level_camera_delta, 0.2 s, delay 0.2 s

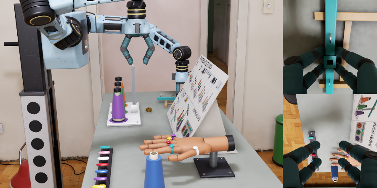R -16 201 1144, 0 100 0, 100 0 2, 32, tips 18 -24 131, 19 24 131, -19 24 131, -19 -24 131. L 187 486 1652, 0 100 0, -11 0 -99, 15, tips 19 15 131, 19 -15 131, -19 -16 131, -19 16 131. Base. Camera 510, -1 27 96, 100 3 0

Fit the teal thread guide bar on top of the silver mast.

R500500500500500500499t500500500i500501500m500501500r500500500 L500500500500500500485t500480490i500530483m500530483r500470484
